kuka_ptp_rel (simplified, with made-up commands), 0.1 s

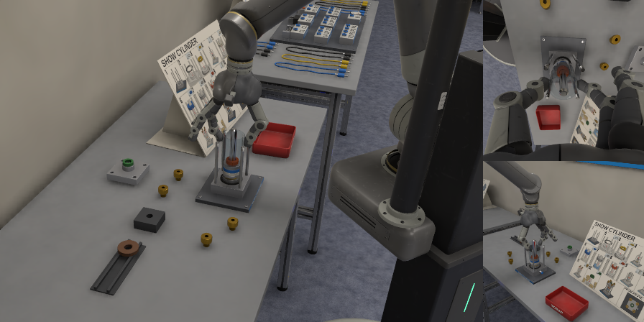R joints -75 11 -38 122 -5 56 -28, 389 276 162, 2 2 -100, 72 70 3, 49, tips 0 -37 176, 30 95 176, 0 35 178, -30 108 170. Torso joints 705. Base. Camera -653 909 824, 72 -46 -51, -51 -86 6

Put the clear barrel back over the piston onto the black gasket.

PTP_REL {A1 0.60, A2 1.09, A3 0.48, A4 0.33, A5 1.43, A6 -1.38, A7 -0.47}
GRIP(34.0)
